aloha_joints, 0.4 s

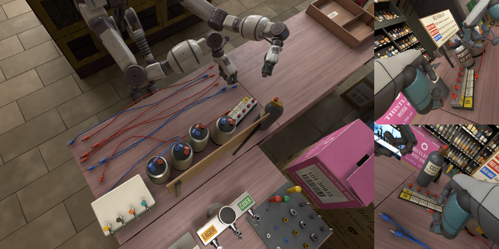R joints 95 1 -65 89 19 -96 66, 788 234 176, 14 1 -99, 99 1 14, 10, tips 24 36 133, 26 80 135, 9 54 92. L joints 74 38 -5 70 87 -77 -53, 887 428 194, 31 -35 -88, -57 67 -47, 10, tips 24 -36 133, 26 -80 135, 8 -54 93. Torso joints 414. Base. Camera 1222 -413 1184, -31 27 -91, 58 81 4
[1.290, 0.671, -0.082, 1.214, 1.512, -1.337, -0.929, 0.09, 0.024, -0.036, 0.133, 0.026, -0.080, 0.135, 0.008, -0.054, 0.093, 1.651, 0.023, -1.133, 1.558, 0.340, -1.673, 1.145, 0.09, 0.024, 0.036, 0.133, 0.026, 0.080, 0.135, 0.009, 0.054, 0.092, 0.414, 0.000, 0.000, 0.000]

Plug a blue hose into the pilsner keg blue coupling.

[1.291, 0.671, -0.082, 1.214, 1.512, -1.337, -0.929, 0.09, 0.024, -0.037, 0.133, 0.026, -0.080, 0.135, 0.008, -0.054, 0.093, 1.715, -0.059, -1.263, 1.403, 0.500, -1.583, 1.408, 0.09, 0.024, 0.036, 0.133, 0.026, 0.080, 0.135, 0.009, 0.054, 0.092, 0.414, 0.000, 0.000, 0.000]
